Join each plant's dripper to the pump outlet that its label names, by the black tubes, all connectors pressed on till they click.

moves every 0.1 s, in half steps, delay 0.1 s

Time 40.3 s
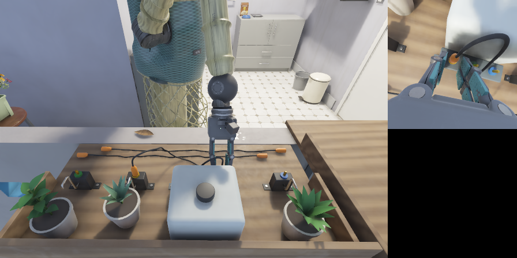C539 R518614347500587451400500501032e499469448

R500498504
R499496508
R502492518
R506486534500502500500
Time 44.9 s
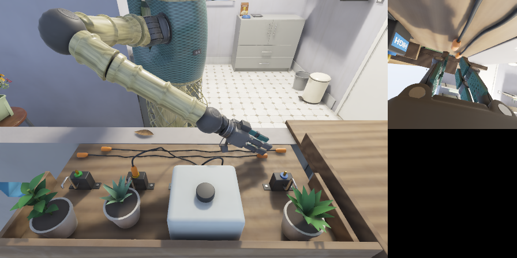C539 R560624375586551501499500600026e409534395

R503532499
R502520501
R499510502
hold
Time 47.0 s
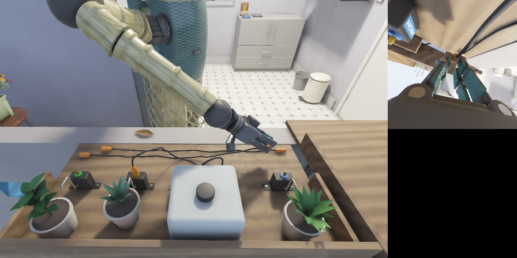C539 R561614371576564506478516596017e424507400

R507448475465468536500
R506454472465468536500
R506460468465468536500
R506466468465468536500
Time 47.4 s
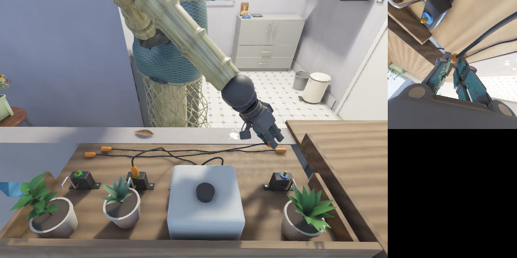C539 R562603365556583503451530581017e447483414

R508472469465466536500
R507476471462466537500e602456558
R507482471462466537500
R506488472462466537500
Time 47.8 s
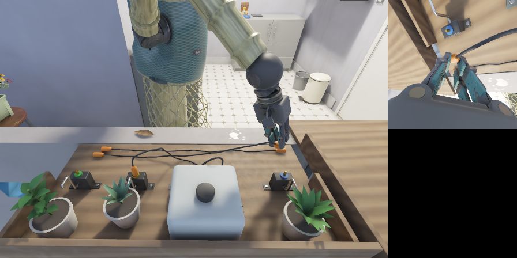C539 R563598358534594491425532557017e468474425

R504494472462464537500
R506500474462464537500
R504506478462466537500
R503512482462466537500
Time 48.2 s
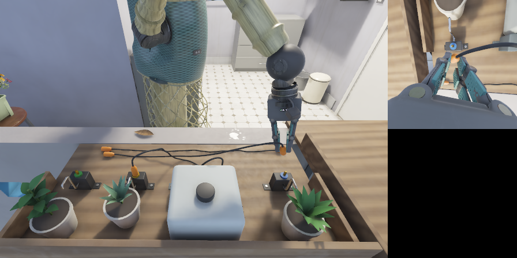C539 R564598352513595471406521527017e489471438

R504516484463466535500
R503518486469470531500
R502520488479480522500
R499522491486488514500
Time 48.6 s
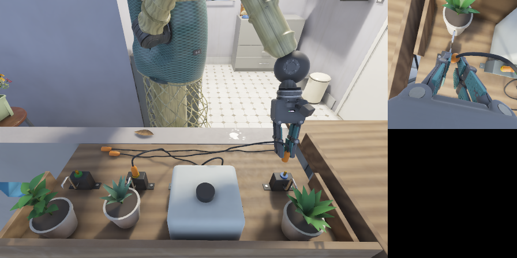C539 R564601349501588453400503504017e508473450

R498522493
R501516498497498501500
R500508500
R499504502
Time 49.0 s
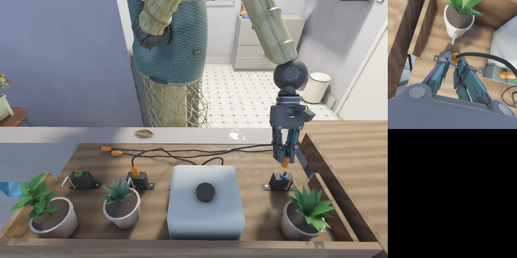C539 R564605348500586450400500501017e512476452

hold
hold
hold
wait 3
R505502498
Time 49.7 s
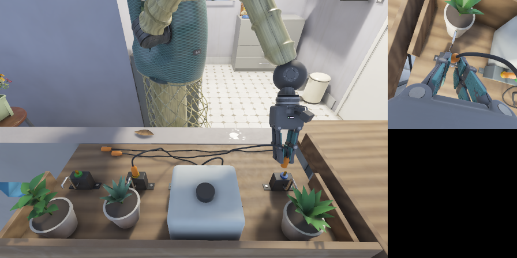C539 R564605348500587450400501501017e512476452

R510506497e500508489
R512510496501500503500e502512488
R512512496
R510514497
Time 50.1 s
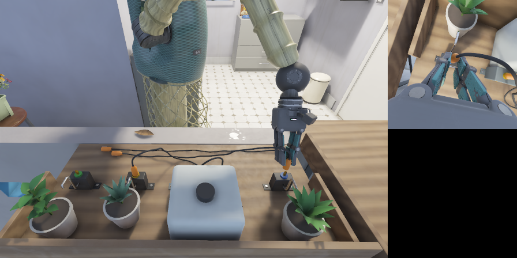C539 R567607347499587451400499501017e513478450

R504514500
R500512500
R500514500
R500514500
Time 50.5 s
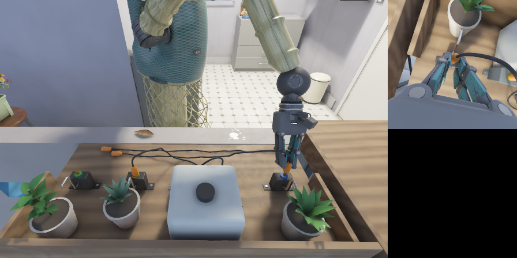C539 R567611347499587450400500501017e515481449

R500510500
hold
hold
R499510502
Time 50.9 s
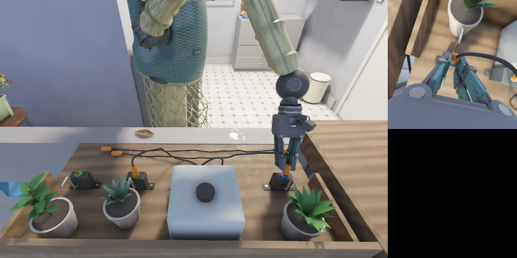C539 R567612347499587450400500501017e516481449

R499518502
R500526500504500500500
R500530500506500500500
R500532500508500501500
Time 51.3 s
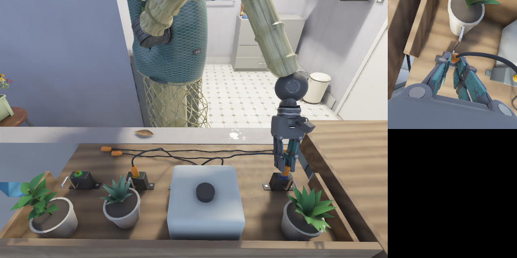C539 R567613347500587450400500501017e516483449

R500538500
R500538500508500501500
hold
hold
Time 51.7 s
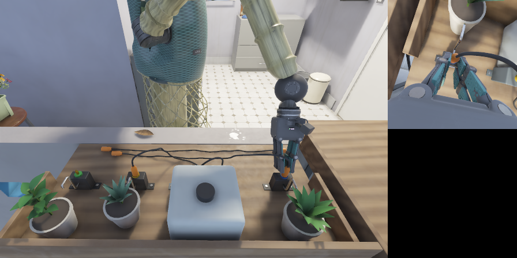C539 R567615347500587451400500501017e517483448

R500530500508500501500
hold
R500528500
R500522500506500500500
R500514500504500501500
R500506500502500501500
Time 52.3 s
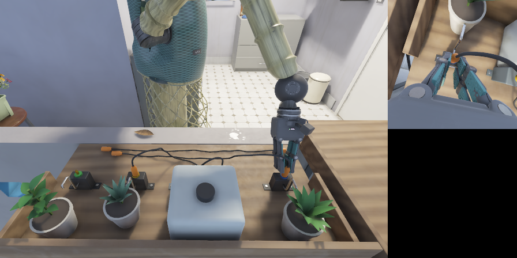C539 R567615347500587451400500501017e517483448

R500500500500500500500
R500498500
R500496500
hold
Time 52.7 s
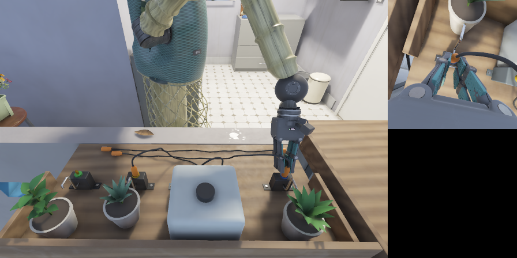C539 R567615347499587451400500501017e516483448

hold
R499496502500500500515
hold
hold
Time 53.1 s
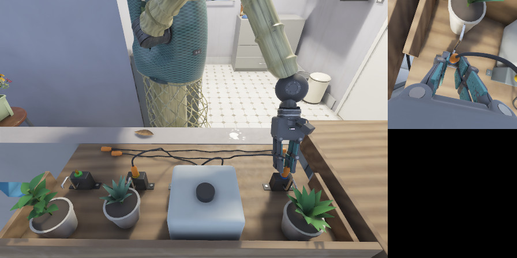C539 R567614347499587451400500501032e516482448

hold
R501500503
R500498506
R493492519
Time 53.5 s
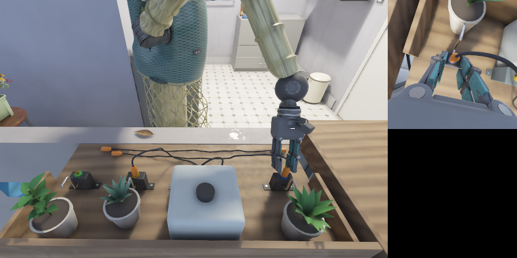C539 R567614348499587451400500501032e516482449

R482486536
R463478546504494506500e470458516
R440472550515484516500
R415468544524478522500
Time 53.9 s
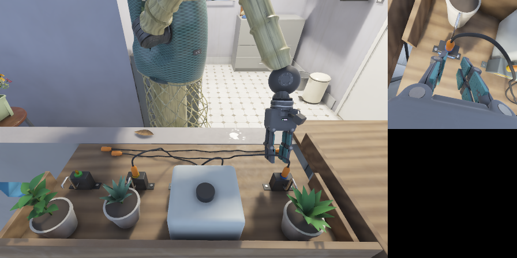C539 R559610357497589455400494495032e509474452

R400468539529474526500
R390468537532472529503
R384470535532472529500
R376474532530472527500e380474461
